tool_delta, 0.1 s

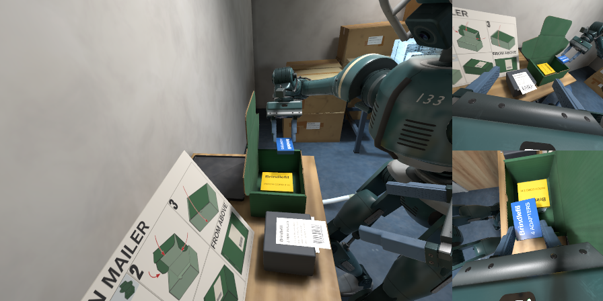R 151 388 683, -9 83 -55, -99 -4 10, 51. L 211 287 258, -67 31 68, 71 -1 71, 110. Base. Camera 1334, -6 52 85, 99 11 0

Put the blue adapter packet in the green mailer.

R541516534497503510498 L500500500 B500500500
